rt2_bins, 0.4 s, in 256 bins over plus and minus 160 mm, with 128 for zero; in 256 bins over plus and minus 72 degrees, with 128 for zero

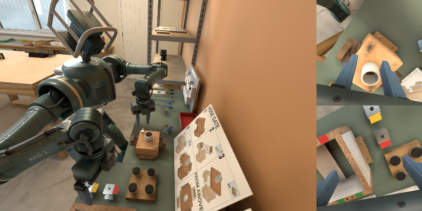R 343 -416 188, 0 0 -100, 0 100 0, 110. L 348 -63 137, 0 0 -100, 81 58 0, 40. Base. Camera 543 -616 606, -18 83 -53, 97 25 6

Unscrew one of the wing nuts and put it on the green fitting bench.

0 128 128 128 128 128 128 0 125 128 109 128 128 123 175 128 128 128
